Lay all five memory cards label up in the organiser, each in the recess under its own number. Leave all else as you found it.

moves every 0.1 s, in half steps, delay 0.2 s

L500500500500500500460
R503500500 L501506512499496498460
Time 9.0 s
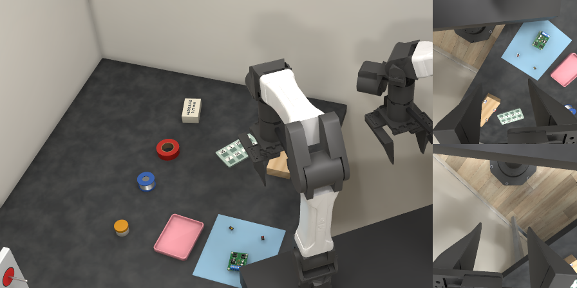C548 R582818523499600499406499466075 L512799498500600500405500468075

R504500499 L503514533500492497460
R510500497 L501526557499482496474
R518500494 L497538582499472496500
R528500491 L494546608504462495500
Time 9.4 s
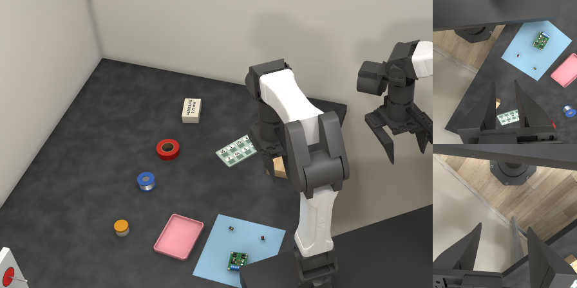C548 R582818523499600499406499466075 L512801499500600499406500466023

R536496491 L494556628508454497500
R536488491 L494562640510446497500
R535482493 L495570649512442499500
R538484494 L495574652513438498500
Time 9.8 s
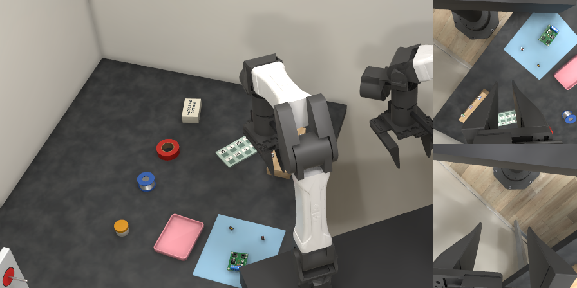C548 R587820521503600497406502466075 L510808512502600497412500452023

R541488494 L497576651516438498500
R545492496 L498576650516436498500
R545494496 L500574648518438497500
R540494497 L498574647518438497500
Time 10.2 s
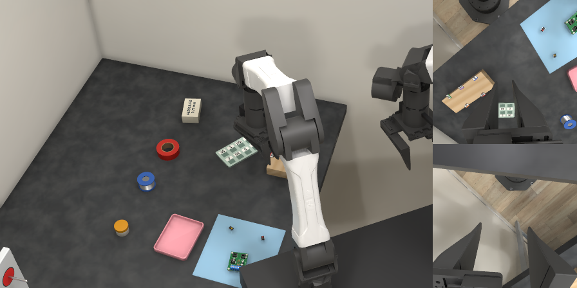C548 R593819518502600498406501466075 L508819530502600501427502432023

R538494497 L498574640519440495500
R533494497 L500574626515446494500
R529494498 L501568604512452493500
R524494499 L504558585508462494500
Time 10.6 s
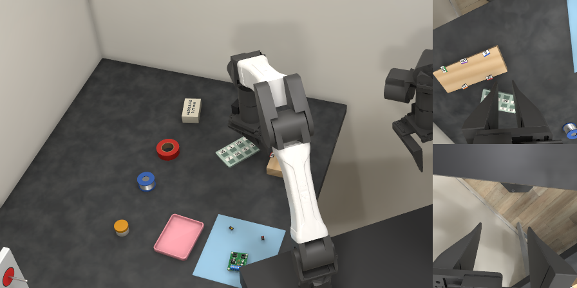C548 R599819517502600498406501466075 L507829547501600507446507416023

R518494501 L507548562
R512496503 L509534541504482495500
L511522527502490496500
L508514517
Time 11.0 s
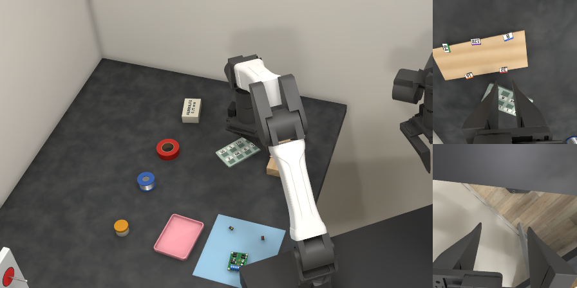C548 R602818516501600498406500466075 L506836556501600509459509409023

L502508509500498497500
L501506504499498498500
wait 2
L509524498495496494500
L515540494490492490500
L513550488488494491500
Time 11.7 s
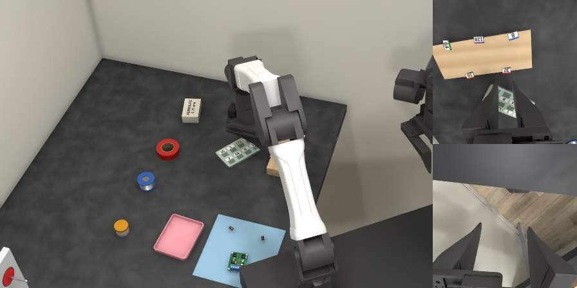C548 R602819516501600498406500466075 L506837556501600509461509408023

L511554484485498494500
L508548484
L506538488489500496500
hold
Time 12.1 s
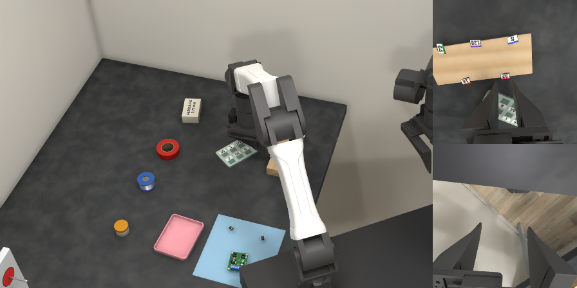C548 R602819516501600498406500466075 L507842554503600505462505408023

L504520495
L503508500499500498500
L501496504502500499500
L500492507
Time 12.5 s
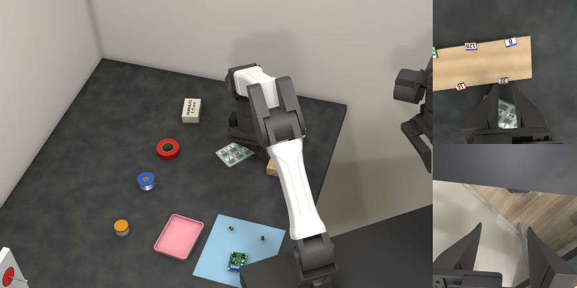C548 R602819516501600498406500466075 L507843554504600503462504408023

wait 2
L498476511507500502500
L496462515510500503500
L495458504506500505500
L495462494501500504500
L499472486497500502500
L504488485494500499500
L503496490
L500496497500500500500
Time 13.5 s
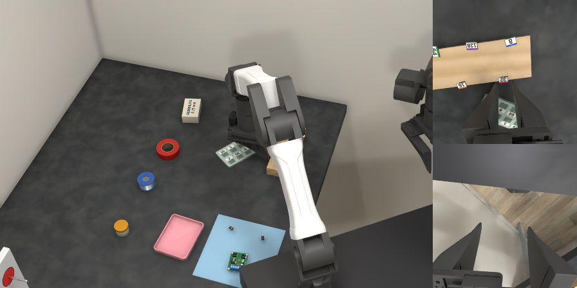C548 R602819516501600498406500466075 L507841554503600503462504408023

L500496500
hold
hold
L505510506500496497500
L509522508501494494500
L511522494494494495500
L510520480488498494500
L510510480
L508500484492500496500
L506500491496500498500
L503500498499500498500
L504500499
hold
hold
L505500504502500496500
L506500508504500495500
L508500497499500496500
L506500485492500496500
L507500482
hold
L506500491495500496500
L505502496498500497500
L503502498499500498500
hold
hold
L505500504502500496500
L508500507504500495500
L508500497499500496500
L509498486492500496500
L508498481
hold
L504500489495500496500
L504500495498500497500
L503500498
L505500496499500498500
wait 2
L505500504502500496500
L508500507504500495500
L508500497498500494500
L508500484492500496500
L508498481
hold
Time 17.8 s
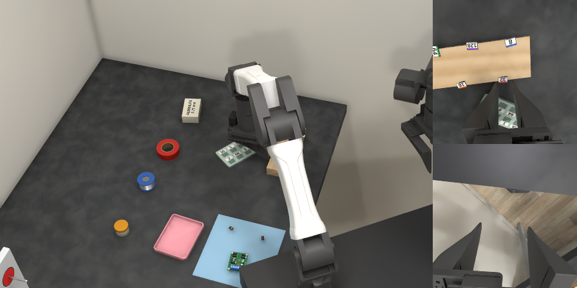C548 R603819516501600498406500466075 L507842554504600503463504407023

L504500489495500496500
L504500495498500497500
hold
L505500496
hold
hold
L507500502502500496500
L508500507504500495500
L508500497499500496500
L508500484492500496500
L508500481
hold
L506502488495500496500
L504502495498500497500
hold
L505502496
hold
hold
L507502502502500496500
L508500507504500495500
L508500497499500496500
L508500484492500496500
L508500481
hold
L504500489495500496500
L504502495498500497500
hold
L505502496
hold
hold
L505500504502500496500
L508500507504500495500
L508500497499500496500
L509500486492500496500
L508500481
hold
L504500489495500496500
L504500495498500497500
L505500496
hold
hold
L505500504502500496500
L508500507504500495500
L508500497499500496500
L508500484492500496500
L508500481
L507500482
L506500491495500496500
L505502496498500497500
hold
hold
L500514503500500500500
L499524508502500499500
L506524505501500494500
L517520502499500488500
L520508503500500487500
L516496505503500490500
L511494504502500493500
L505496504502500496500
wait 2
L505498504502500496494
hold
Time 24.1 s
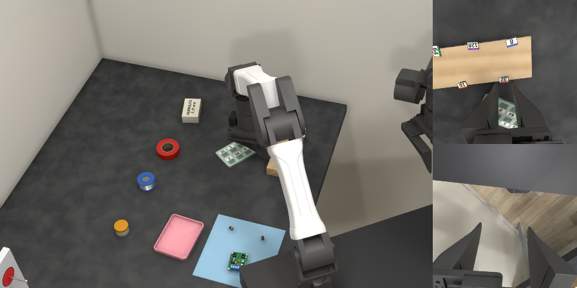C548 R603819516501600498406500466075 L507842554504600504463505407023

R501494504
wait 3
L505498504502500496496
hold
hold
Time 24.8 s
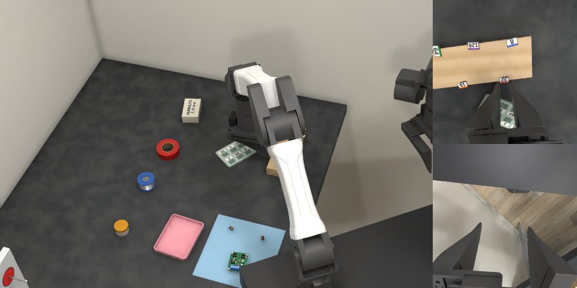C548 R603819516501600498406500466075 L507842554504600504462505407016

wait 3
L500472510508502501500
L496448518515504506500
L492438526521508511500
L489432531526512515500
L483434538531518521500
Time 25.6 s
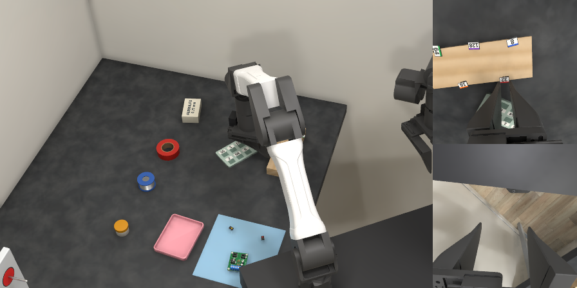C548 R603819516501600498406500466075 L507841555504600505463506407014

L481446542534524525500
L480462543533530530500
L477472545534534535500
L475474547535536539500
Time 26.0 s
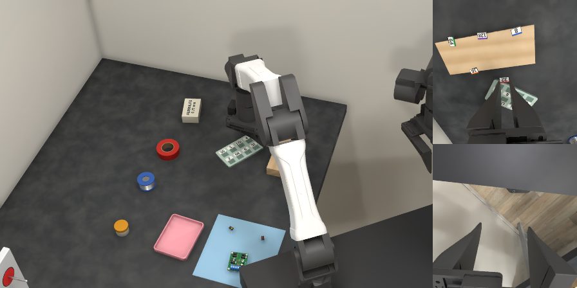C548 R603819516501600498406500466075 L505834559497598517456514411014

L473470551536538541500
L472466552537538542500
L470464553537536542500
L470466550535536543500
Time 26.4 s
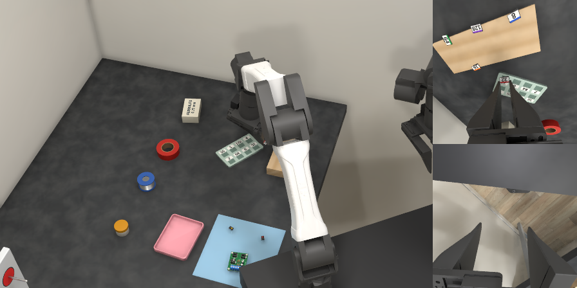C548 R603819516501600498406500466075 L503834562488595529442516421014

L474476545531534544500
L477506535521532541500
L481536525512530539500
L484546515505528534500
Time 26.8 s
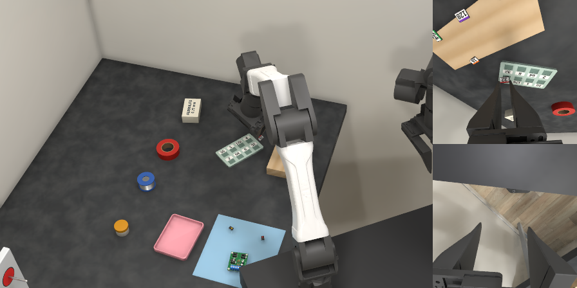C548 R603819516501600498406500466075 L500834566479589541429514432014

L486548508502522529500
L490546500499518521500
L494546495
L498542491493510510500
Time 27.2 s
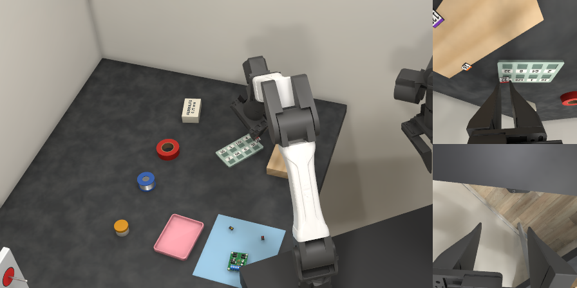C548 R603819516501600498406500466075 L499838568473585546421507440014

L500536490493506508500
L501524494495504504500
L500514497497502502500
L500512497498500501500
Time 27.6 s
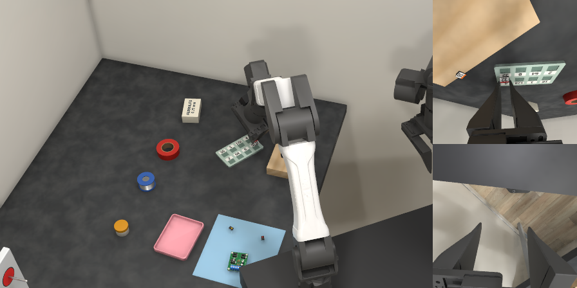C548 R603819516501600498406500466075 L498840568472584546419505442014

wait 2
L498518504500504503500
L495522506498506504500
L498528501497506502500
L501532494493502500500
L502532493
L502528493
L502524493494500499500
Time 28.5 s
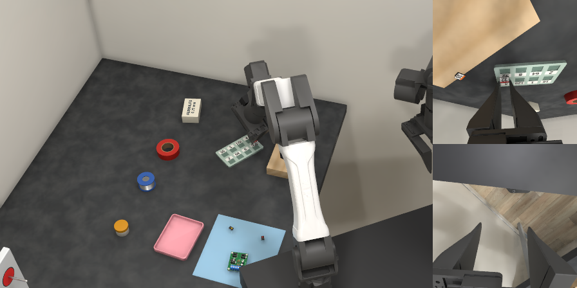C548 R603819516501600498406500466075 L498841568472584546418504442014

L502518496
L502508499497500500500
L501500502500500500500
L500498503
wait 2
L502512499497500500500
L502524493494500499500
L502528493
L501530492493500498500
L503532490
L503532490492500499500
